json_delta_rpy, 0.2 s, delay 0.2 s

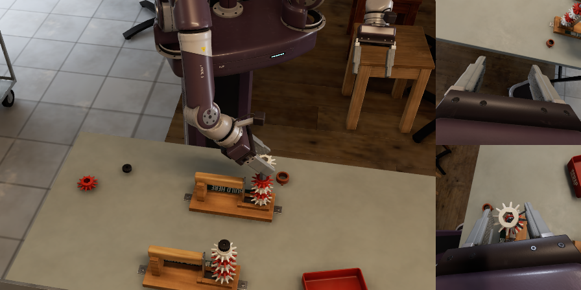R 461 -96 1043, 17 66 -73, 97 -24 1, 55. L 297 285 1099, 60 -33 -73, -47 -88 0, 76. Base. Camera 1273 -517 2001, -66 24 -71, 34 94 1

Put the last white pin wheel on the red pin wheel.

{"right": {"position": {"x": -0.5, "y": -0.3, "z": -10.1}, "rotation": {"roll": -0.2, "pitch": -0.4, "yaw": -0.5}, "grip": 0.48}}
